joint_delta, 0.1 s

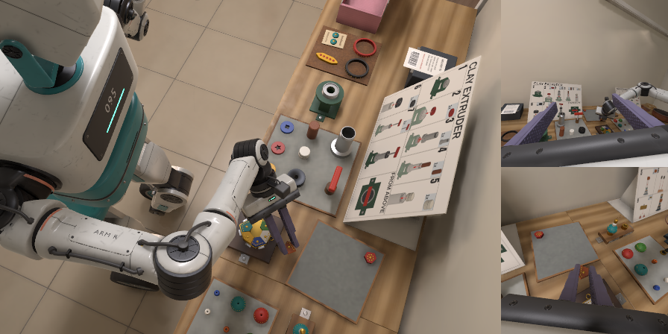R joints 94 8 -115 92 -118 94 136, 532 -122 64, 46 -49 -74, -74 -68 -1, 21. L joints -15 31 91 143 -52 86 5, 266 321 391, 81 -58 -7, -53 -78 33, 128. Torso joints 345. Base. Camera 481 -360 1011, -7 40 -91, 98 19 1

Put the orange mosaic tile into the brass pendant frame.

R514514490594468490497493 L500500500500500500501500 B500500500
